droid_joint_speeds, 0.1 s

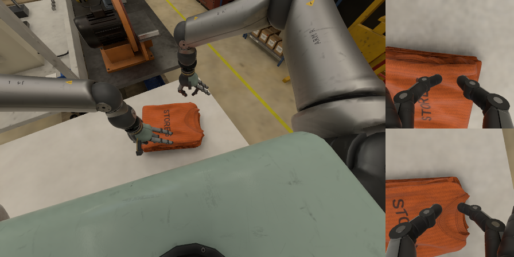R joints 104 20 -123 88 -64 12 -104, 585 -141 185, 4 -3 -100, -17 -99 2, 23, tips 0 -21 145, 23 101 131, 0 20 147, -23 103 129. L joints 101 31 -117 128 -63 -6 84, 377 113 166, 0 -6 -100, 17 98 -6, 22, tips 0 20 145, 23 -102 129, 0 -20 146, -23 -102 129. Torso joints 850. Base. Camera 116 -18 735, 42 -13 -90, -29 -96 0

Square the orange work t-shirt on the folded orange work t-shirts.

[-0.18, -0.25, -0.03, -0.30, 0.03, 0.01, -0.01, 0.82, 0.000, 0.000, 0.000, 0.000, 0.000, 0.000, 0.000, 0.000, 0.000, 0.000, 0.000, 0.000, -0.13, -0.19, -0.01, -0.15, 0.02, -0.08, 0.05, 0.83, 0.000, 0.000, 0.000, 0.000, 0.000, 0.000, 0.000, 0.000, 0.000, 0.000, 0.000, 0.000, 0.000, 0.000, 0.000, 0.00]
